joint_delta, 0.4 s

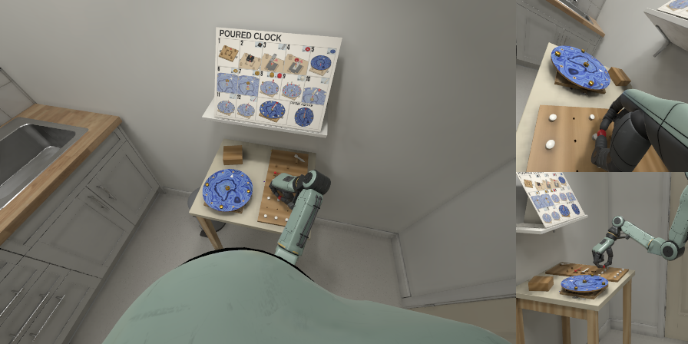R joints 45 12 102 34 -97 -59, 502 -248 45, -1 0 -100, 91 41 -1, 3, tips 22 38 129, 25 68 131, 8 53 78, -13 49 71. Torso joints 710. Base. Head -17 53. Camera 101 -22 822, 58 -18 -80, -30 -96 0

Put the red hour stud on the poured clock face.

R359540456452573608497t501504499i501496498m500500501r500500499 B500500500 E500500
